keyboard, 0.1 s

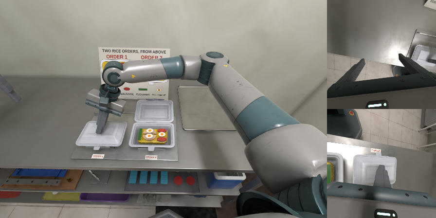R -267 440 329, -41 88 -23, -91 -40 12, 0. L -594 294 337, 0 100 0, 95 0 33, 128. Base. Head -19 44. Camera 1347, 0 69 72, 100 0 0

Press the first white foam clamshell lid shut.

R> r6
